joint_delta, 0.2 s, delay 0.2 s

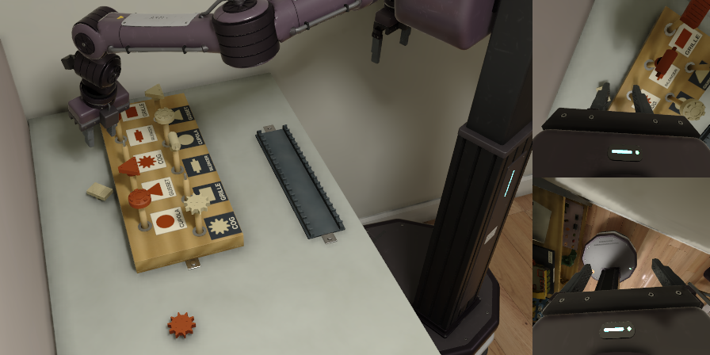R joints -28 11 -21 132 -1 -102 25, 278 -131 868, 0 0 -100, 0 -100 0, 110. L joints 48 82 -60 65 -62 6 70, 452 635 922, 27 -1 -96, -4 -100 0, 41. Torso joints 791. Base. Camera -527 1123 1788, 51 -51 -69, -70 -71 0

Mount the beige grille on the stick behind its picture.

R500500500500500500500500 L473469495408511484589500 B500500500
